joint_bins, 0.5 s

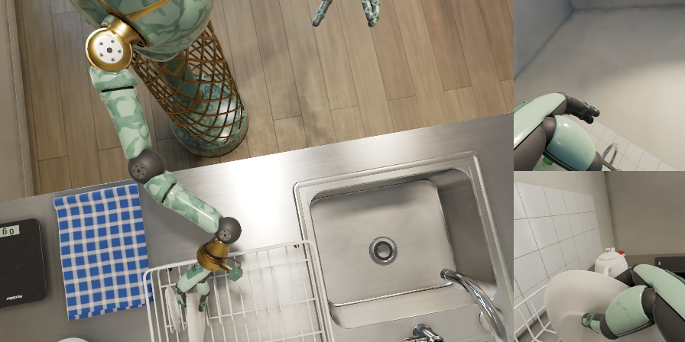R joints 63 42 122 50 -2 89 -22, 493 -520 176, 57 -62 -53, -69 -72 9, 1, tips 14 31 104, 18 45 105, 4 45 104. L joints 143 64 23 140 -50 53 37, 411 105 384, 40 -91 6, -83 -39 -39, 81, tips 13 10 103, 18 -89 104, 3 -89 105. Torso joints 818. Camera 483 -280 1006, -7 10 -99, 82 57 0

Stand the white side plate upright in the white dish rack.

127 131 128 133 129 130 128 33 128 120 129 128 135 129 128 133 128 128 128 128 128 128 128 128 255 128 128 128 128 128 128 128 128 128 128
